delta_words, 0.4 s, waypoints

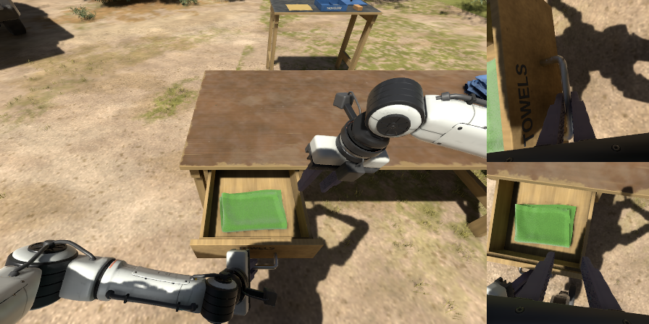R 169 411 285, -12 97 19, 99 12 2, 46. L 29 672 173, 29 86 43, 1 45 -89, 12. Base. Head 0 49. Camera 1365, 0 75 66, 100 0 0

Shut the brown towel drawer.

R right 62 up 7 near 21 tipaway 1 tipright 2 L right 1 near 6 tipnear 1 close 4 B500500500
